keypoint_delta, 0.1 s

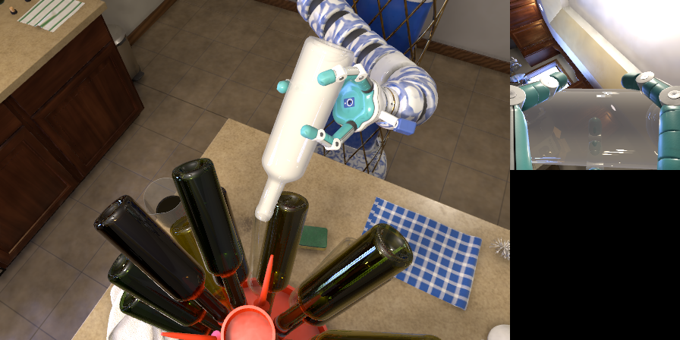R 58 395 350, -79 -50 -35, -2 -55 83, 72, tips 0 -43 147, 36 21 147, -41 24 151. Camera 1102, -4 86 51, 100 4 0

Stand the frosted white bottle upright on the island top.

R512518523489473539523484508t500510498i493501499m521487497
